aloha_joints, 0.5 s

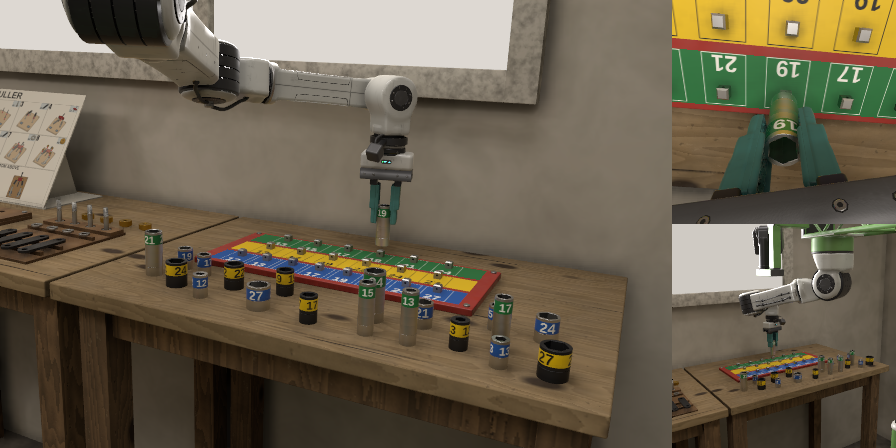R joints -28 76 89 68 -77 -86 -56, 897 -101 79, 0 0 -100, -27 96 0, 26. Torso joints 486. Base. Camera -248 -522 356, 88 40 -24, 42 -91 4
[-0.480, 1.327, 1.549, 1.183, -1.335, -1.501, -0.979, 0.27, 0.486, 0.000, 0.000, 0.000]

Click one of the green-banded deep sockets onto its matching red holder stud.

[-0.485, 1.315, 1.554, 1.183, -1.326, -1.492, -0.976, 0.00, 0.486, 0.000, 0.000, 0.000]
